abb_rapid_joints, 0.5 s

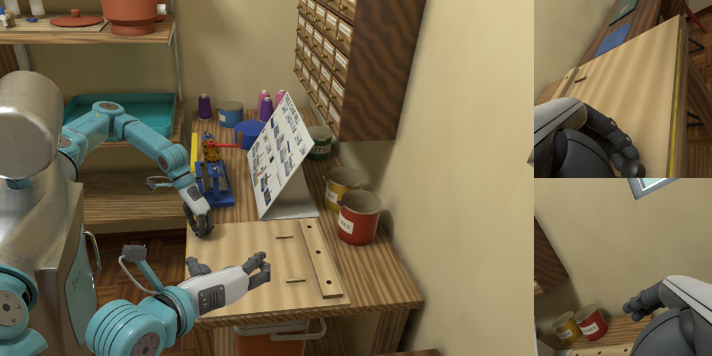R joints 44 35 17 138 75 -91 81, 443 -198 1148, 17 90 -40, 98 -18 2, 96, tips 15 -12 123, 21 106 124, 4 106 125. L joints 78 78 -82 131 76 -45 2, 412 235 864, 0 0 -100, -62 79 0, 17, tips 15 -31 125, 24 -63 126, 6 -63 125. Torso joints 235. Base. Camera 393 -677 1616, 20 82 -54, 98 -22 3
T_ROB_R: MoveAbsJ [43.6,35.3,16.5,138.3,75.5,-90.7,81.0], vmax, fine, tool0;
T_ROB_R: g_MoveTo 96.0;
T_ROB_R: Set_thumb [15.0,-12.0,123.1];
T_ROB_R: Set_index [21.2,105.6,124.3];
T_ROB_R: Set_middle [4.0,106.3,125.3];
T_ROB_L: MoveAbsJ [78.0,78.2,-81.7,130.8,76.2,-45.4,1.6], vmax, fine, tool0;
T_ROB_L: g_MoveTo 17.0;
T_ROB_L: Set_thumb [15.3,-30.8,124.7];
T_ROB_L: Set_index [24.0,-62.8,125.8];
T_ROB_L: Set_middle [6.3,-62.7,125.5];
Set_torso [235.4];
Set_base [0.0,0.0,0.0];

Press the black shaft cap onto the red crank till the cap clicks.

T_ROB_L: MoveAbsJ [81.0,79.6,-78.6,132.1,80.7,-49.2,1.8], vmax, fine, tool0;
T_ROB_L: g_MoveTo 0.0;
T_ROB_L: Set_thumb [16.3,-44.9,120.5];
T_ROB_L: Set_index [22.0,-53.6,122.7];
T_ROB_L: Set_middle [5.6,-56.9,121.8];
Set_base [0.0,0.1,0.0];
